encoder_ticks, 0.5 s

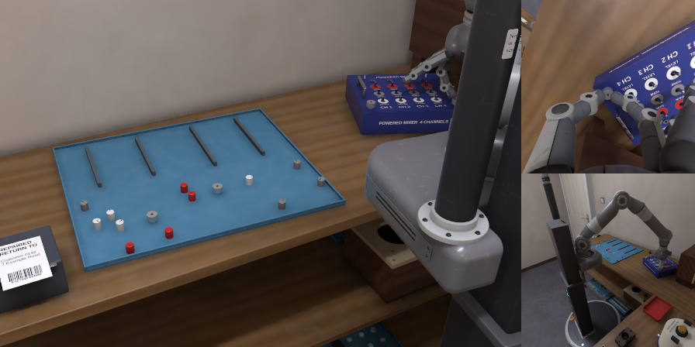R joints 33 41 0 95 -9 51 -92, 557 -312 905, 3 4 -100, 74 67 5, 8, tips 0 -17 176, 30 124 157, 0 14 177, -30 124 158. Torso joints 786. Base. Camera -567 600 1549, 79 -28 -55, -33 -94 0
2424,2516,2042,3129,1947,2625,1001,8,0,-17,176,30,124,157,0,14,177,-30,124,158,786,0,0,2048

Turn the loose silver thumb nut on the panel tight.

2428,2510,2051,3125,1927,2641,936,0,0,-12,174,30,117,164,0,7,175,-30,118,163,786,0,0,2048
